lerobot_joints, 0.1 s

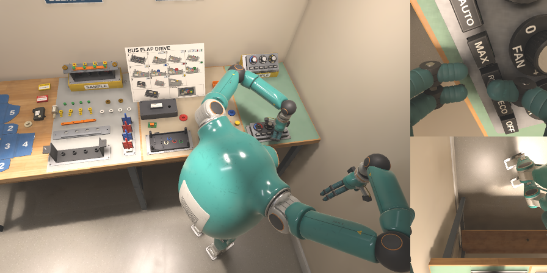R joints 2 133 20 126 -49 75 62, 289 -300 244, -1 0 -100, -93 36 0, 126, tips 0 -75 146, 12 74 147, -12 74 147. L joints 78 50 -70 113 -100 87 121, 395 115 39, 2 0 -100, 74 67 2, 16, tips 0 16 122, 12 -17 131, -12 -18 131. Torso joints 485. Base. Camera -451 -279 1217, 37 41 -83, 82 -57 8
{"right_j1.pos": 1.8, "right_j2.pos": 132.5, "right_j3.pos": 19.8, "right_j4.pos": 126.3, "right_j5.pos": -48.8, "right_j6.pos": 74.5, "right_j7.pos": 62.0, "right_grip.pos": 100, "right_thumb_x.pos": 0.0, "right_thumb_y.pos": -74.9, "right_thumb_z.pos": 145.6, "right_index_x.pos": 11.5, "right_index_y.pos": 73.7, "right_index_z.pos": 146.7, "right_middle_x.pos": -11.5, "right_middle_y.pos": 73.7, "right_middle_z.pos": 146.7, "left_j1.pos": 77.6, "left_j2.pos": 50.2, "left_j3.pos": -70.5, "left_j4.pos": 113.1, "left_j5.pos": -99.6, "left_j6.pos": 87.4, "left_j7.pos": 120.6, "left_grip.pos": 13, "left_thumb_x.pos": 0.0, "left_thumb_y.pos": 15.8, "left_thumb_z.pos": 122.2, "left_index_x.pos": 11.5, "left_index_y.pos": -17.5, "left_index_z.pos": 130.6, "left_middle_x.pos": -11.5, "left_middle_y.pos": -17.6, "left_middle_z.pos": 130.6, "t1.pos": 484.7, "forward.pos": 0.0, "left.pos": 0.0, "turn_left.pos": 0.0}

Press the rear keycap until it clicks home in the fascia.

{"right_j1.pos": 3.4, "right_j2.pos": 131.8, "right_j3.pos": 19.6, "right_j4.pos": 126.4, "right_j5.pos": -48.9, "right_j6.pos": 75.4, "right_j7.pos": 62.4, "right_grip.pos": 100, "right_thumb_x.pos": 0.0, "right_thumb_y.pos": -74.9, "right_thumb_z.pos": 145.6, "right_index_x.pos": 11.5, "right_index_y.pos": 73.6, "right_index_z.pos": 146.8, "right_middle_x.pos": -11.5, "right_middle_y.pos": 73.6, "right_middle_z.pos": 146.8, "left_j1.pos": 78.4, "left_j2.pos": 50.4, "left_j3.pos": -71.0, "left_j4.pos": 113.3, "left_j5.pos": -98.1, "left_j6.pos": 86.7, "left_j7.pos": 120.4, "left_grip.pos": 17, "left_thumb_x.pos": 0.0, "left_thumb_y.pos": 20.8, "left_thumb_z.pos": 134.2, "left_index_x.pos": 11.5, "left_index_y.pos": -17.2, "left_index_z.pos": 131.0, "left_middle_x.pos": -11.5, "left_middle_y.pos": -18.0, "left_middle_z.pos": 130.8, "t1.pos": 482.7, "forward.pos": -0.2, "left.pos": 0.0, "turn_left.pos": 0.0}
